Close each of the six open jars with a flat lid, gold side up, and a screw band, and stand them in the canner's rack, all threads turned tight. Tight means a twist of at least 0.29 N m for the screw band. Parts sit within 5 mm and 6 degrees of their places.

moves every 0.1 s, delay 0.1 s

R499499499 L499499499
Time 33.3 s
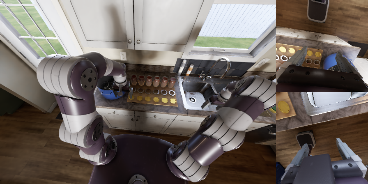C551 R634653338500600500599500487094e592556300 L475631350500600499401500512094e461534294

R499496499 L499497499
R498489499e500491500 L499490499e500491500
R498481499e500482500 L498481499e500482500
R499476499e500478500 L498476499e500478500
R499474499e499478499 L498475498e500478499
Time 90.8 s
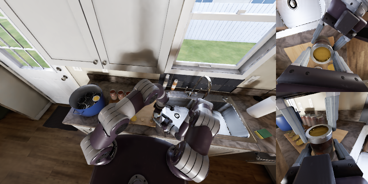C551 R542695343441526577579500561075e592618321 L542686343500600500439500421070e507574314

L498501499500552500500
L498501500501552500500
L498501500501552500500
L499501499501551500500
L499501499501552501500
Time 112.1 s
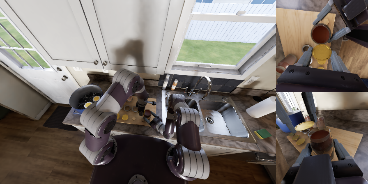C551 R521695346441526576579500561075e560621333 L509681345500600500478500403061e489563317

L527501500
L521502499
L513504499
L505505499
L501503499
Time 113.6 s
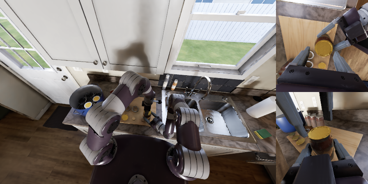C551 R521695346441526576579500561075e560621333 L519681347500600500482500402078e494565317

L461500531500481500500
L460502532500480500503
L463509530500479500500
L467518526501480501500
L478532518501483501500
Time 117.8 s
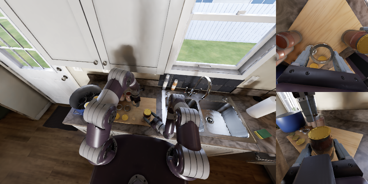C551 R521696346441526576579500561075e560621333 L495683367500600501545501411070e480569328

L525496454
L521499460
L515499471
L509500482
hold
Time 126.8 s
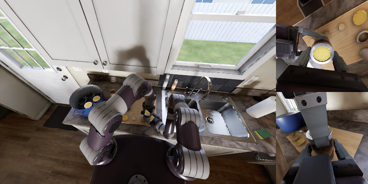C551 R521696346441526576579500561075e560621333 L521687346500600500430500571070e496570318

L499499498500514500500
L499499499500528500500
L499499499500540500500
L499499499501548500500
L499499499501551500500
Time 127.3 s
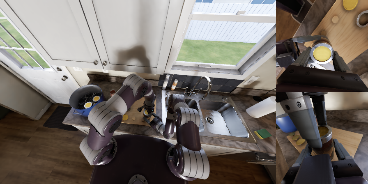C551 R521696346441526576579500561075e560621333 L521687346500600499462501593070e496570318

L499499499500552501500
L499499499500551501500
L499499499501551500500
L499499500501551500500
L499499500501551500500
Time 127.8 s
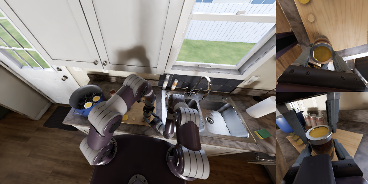C551 R521696346441526576579500561075e560621333 L521687345500600500563500577070e497570318

L499499500501547500500
L499499500501541500500
L499499500501532500500
L499499500501526500500
L499499500501523500500
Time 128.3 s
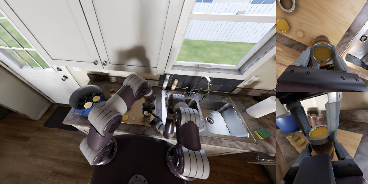C551 R521696346441526577579500561075e560621333 L521688345500600500599500512070e496570318

L500499500501521501500
L499499500501518501500
L499499499500516500500
L498499498500511500500
hold
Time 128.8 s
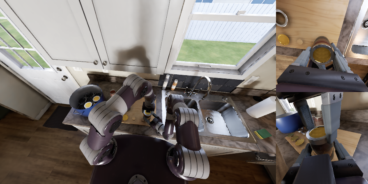C551 R521696346443526578581500559075e558622333 L521688346500600500598500482071e497570318

L499499498500504500500
hold
hold
hold
B500506500
B500517500
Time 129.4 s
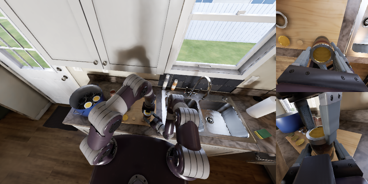C551 R521696346442526578580500560075e559621333 L521688346500600500598500480071e497570318

B500530500
B500541500
R492497499500497500500 B500551500
R495498499 B500557500
R499498499501497500500 B499562500
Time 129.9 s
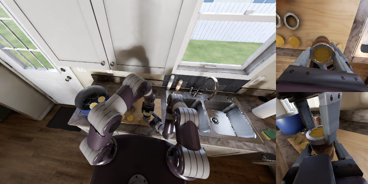C551 R520695346442526577580500560075e557621333 L519688346500600500598500480071e495570318

B499563500
B500563499
B500559499
B500553500
B500545500
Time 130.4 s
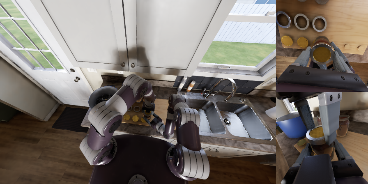C551 R521696346441526577579500561075e560621333 L521688346500600500598500480071e497570318

B500536500
B500525500
B500513500
hold
hold
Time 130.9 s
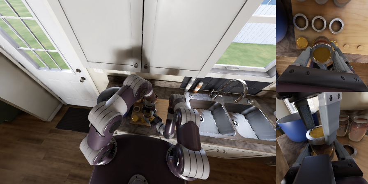C551 R522696346441526577579499561075e563621332 L522687346501600500598499480071e499570318

hold
hold
hold
hold
hold
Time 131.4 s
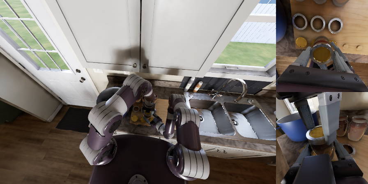C551 R521696346441526577579500561075e560621333 L521688346500600500598500479071e496570318

hold
R500498499501498500519 L500499499500500500500
R500499499500500500500
hold
hold
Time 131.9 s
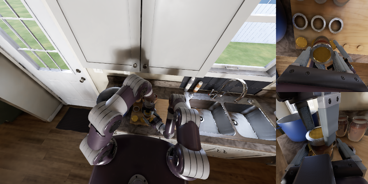C551 R521695346441526577579500561094e560621333 L520688346500600500598500479071e496571318

hold
L497492502
L492486508
L487479513500497500500
L483472513500492500500
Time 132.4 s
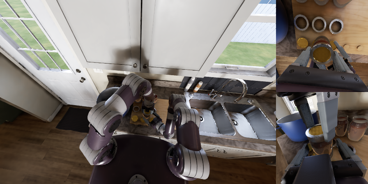C551 R521695346441526577579500561094e560621333 L519686348500600500598500479071e495569319

L480466510501483500500
L478461505501472500500
R499499498 L476459502500465500500
L475460502500463500500
L472464503500462500500
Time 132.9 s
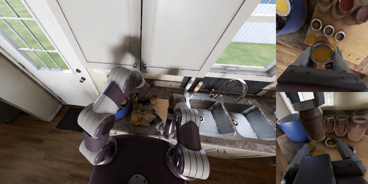C551 R521696346441526576579500561094e560621333 L509668353500600500598500519071e484557315

L470469504500462500500
L467476505500463500500
L464482506500463500500
R504499504 L460487508500462500500
R512500511 L458493509500462501500
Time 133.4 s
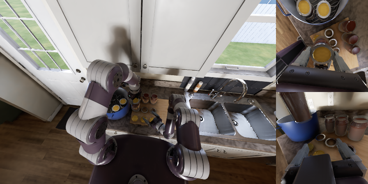C551 R521696346441526576579500561094e560621333 L492655356500600500562500578071e472548310

R520500519 L457496509500462501500
R527501525 L457497510500462500500
R530501528500499500500 L456497510501462500500
R530501528 L455497510501462501500
R529501527 L455497510500462500500
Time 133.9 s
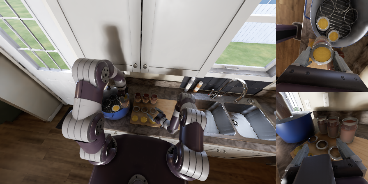C551 R533696358440526576579500562094e574617331 L469653362500600500496500600071e462547312

R529501528 L455497510500462500500
R529501528 L455497510500462500500
R530500528500501500500 L456498510500463500500
R526500524 L463497508501468501500
R520500518 L471497506501475501500
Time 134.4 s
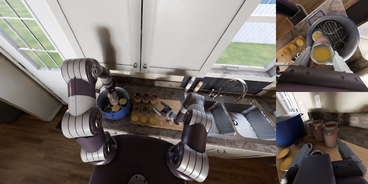C551 R549697374440526576579500562094e584615328 L445653368501600499432501573071e450550316

R512500510 L483497503500485500500
L493497500
R501499499
hold
hold
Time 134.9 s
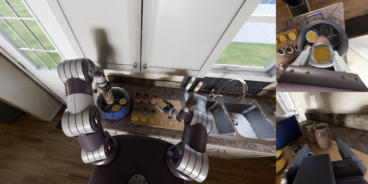C551 R555698379441526576579500561094e587615328 L436653370500600499416501554071e446551318

hold
hold
L501497499
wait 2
L500498499501500500500
L499503505503500500500
L497511511505500499500
L495520516508500499500
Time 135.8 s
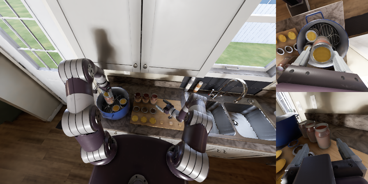C551 R555698379441526576579500561094e587615328 L436654371500600501416500554071e446552318

L494527518509500499500
L497533514506500499500
L501536510504500500500
L509531510504500500500
L518522514
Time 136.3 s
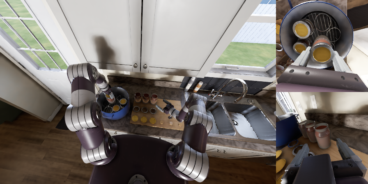C551 R555698379441526576579500561094e587615328 L435672380502599513416494554071e444563327

L525510517502500499500
L529501519
L527497519502500500500
L524496517
L519496514
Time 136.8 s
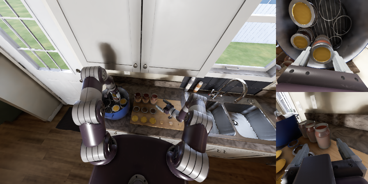C551 R555698379441526576579500561094e586615328 L447680390502599516416493553071e450570334

L515496512
L509497506
hold
hold
hold
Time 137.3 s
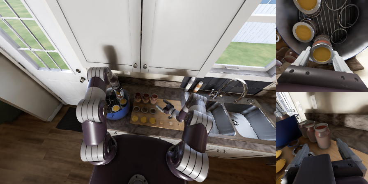C551 R555698379441526576579500561094e586615327 L453680395502599517416493553071e453573336

hold
hold
R495503507 L501498500
R489507516 L502499501
R484509521 L501503502500500500500
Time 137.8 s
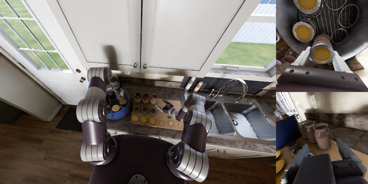C551 R553699382441526576579500561094e585616328 L454680396502599517416493553071e453573337

R483509522 L500507502499500500500
R484506520 L500511501497500500500
R487502516 L500512502496500500500
R489500513 L499516504495500499500
R491500510 L499517505494500499500
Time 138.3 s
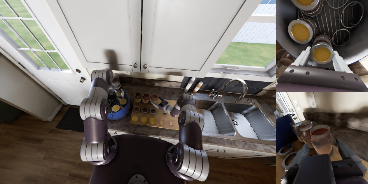C551 R545702393441525576579500561094e576621332 L454687397502599511416496554071e454579340

R495499506 L500514503496500500500
L501509501498500501500
R500498498 L501505499
L501503498
L500500499
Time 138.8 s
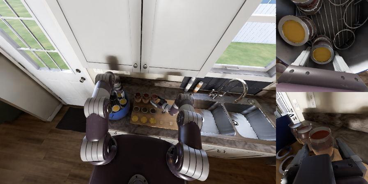C551 R543703395441526576579500561094e573622333 L454695399502600504416500554071e454590344

hold
hold
R500499499500500500460 L500501498500500500510
R500499499500500500460
R500499499500500500471
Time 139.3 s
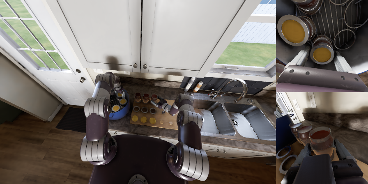C551 R543703396441526576579500561074e573622333 L454696399503600504416500554081e453591345

hold
L500493499502500500500
L500484499505500499500
R500494498 L498477494506500500500
R500485498 L494474487506500501500
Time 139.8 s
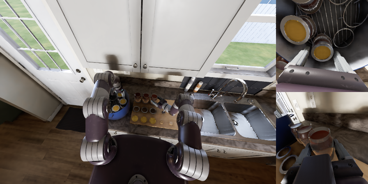C551 R543703395441526576579500561075e573622333 L454691399503600509416498554081e453587344

R504478492 L489476477503500501500
R509481479 L482480465498500501500
R514486468 L484483456495498501500
R516491463 L493485452493496501500
R517496461 L511489455494491500500
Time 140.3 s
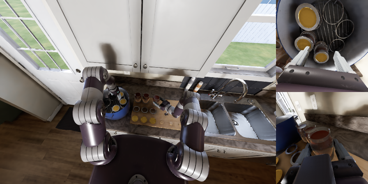C551 R548696385441527576579500561075e578613332 L447680383501600509415496552081e451570334

R518498460 L534493462495486500500
R519498460 L548496467496483500500
R518497461 L553498470497483499500
R517498460 L554498470498482499500
R517498459 L554498470498482499500
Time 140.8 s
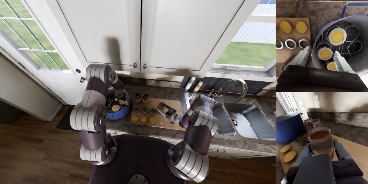C551 R557696363441527576579500561075e592612323 L468677364499600503404499527081e461561326

R517497459 L553502471498481498500
R516497460 L554508473498479498500
R514498465 L553515476498477499500
R510498473 L551523480499475499500
R505498484 L550529483500474498497
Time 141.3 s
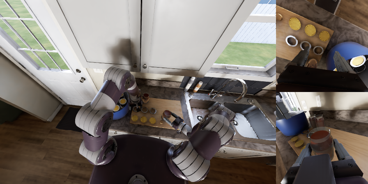C551 R566696344441527576579500561075e609613307 L496682351499600501401499488081e479562321

R501498493 L549531484500473498500
L547532484500476499500
L546532485500480499500
L544532485500484498495
L540532486500490498500
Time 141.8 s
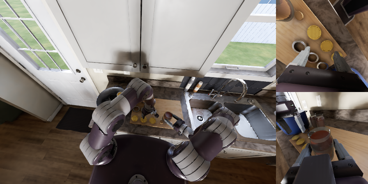C551 R567696341441527576579500561075e612613303 L522699343498600500415499447076e499578320

R499497498501500501500 L531527489500495499500
L521520492
L512512494
L504505497
hold
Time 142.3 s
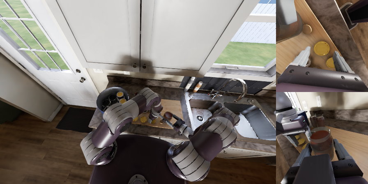C551 R567696341441526576579500561075e611614303 L535710339499600500419499441076e509591317

L499499499
R499498499
hold
hold
R498497499 L498499499
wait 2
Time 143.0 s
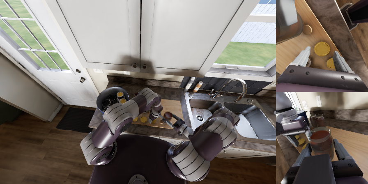C551 R567696341441526576579500561075e611614303 L535710339499600500419499441076e510591317

hold
L498506500
L497512500
L497515500
L498514500
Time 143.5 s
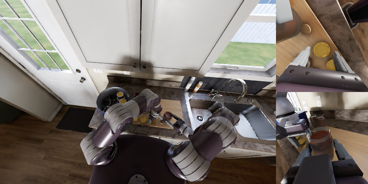C551 R567696341441526576579500561075e611614303 L535714339499600500419499441076e510594318

L498511499
L499506499500500499495
L499502499
hold
hold
